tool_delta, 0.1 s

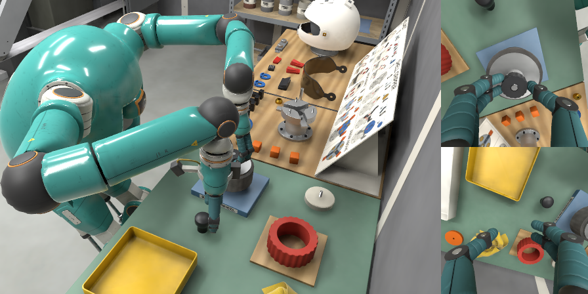R 12 593 520, 0 100 1, -1 -1 100, 55, tips 0 -37 145, 12 36 146, -12 36 146. L 65 666 793, 1 100 1, -62 0 78, 38, tips 0 29 146, 12 -25 147, -12 -26 147. Base. Camera 800, 3 63 78, 100 -4 0

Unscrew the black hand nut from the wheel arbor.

R500500500500500500501t500500500i500500500m500500500 L500500500500500489483t500486496i500509497m500510497 B500500500
